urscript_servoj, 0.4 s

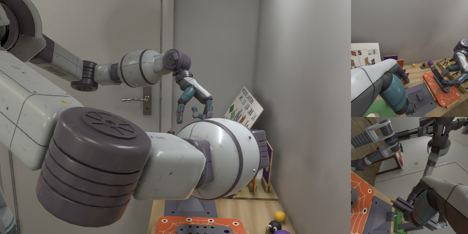R joints 74 51 -85 96 145 -63 -139, 563 -69 1000, 17 71 -69, -81 49 31, 20, tips 21 36 153, 29 76 154, 6 77 154. L joints 48 53 -39 110 84 -66 36, 600 158 1068, -36 -52 -77, -92 32 21, 38, tips 21 -17 153, 21 -98 155, 9 -54 93. Torso joints 562. Base. Camera 335 -972 1414, 17 95 -27, 98 -17 2
servoj([1.2850, 0.8840, -1.4852, 1.6740, 2.5302, -1.1029, -2.4190]) # right
rq_move(212) # right
set_thumb([0.021, 0.036, 0.153]) # right
set_index([0.029, 0.076, 0.154]) # right
set_middle([0.006, 0.077, 0.154]) # right
servoj([0.8342, 0.9314, -0.6857, 1.9136, 1.4653, -1.1588, 0.6292]) # left
rq_move(173) # left
set_thumb([0.021, -0.017, 0.153]) # left
set_index([0.021, -0.098, 0.155]) # left
set_middle([0.009, -0.054, 0.093]) # left
set_torso([0.562])
set_base([0.000, 0.000, 0.0000])

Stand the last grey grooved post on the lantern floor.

servoj([1.1206, 0.6505, -1.3101, 1.5313, 2.4364, -1.2826, -2.5319]) # right
rq_move(243) # right
set_thumb([0.024, 0.059, 0.145]) # right
set_index([0.029, 0.062, 0.150]) # right
set_middle([0.006, 0.069, 0.151]) # right
servoj([0.8337, 0.9320, -0.6850, 1.9136, 1.4662, -1.1580, 0.6287]) # left
rq_move(172) # left
set_thumb([0.021, -0.018, 0.153]) # left
set_base([0.000, 0.000, 0.0001])
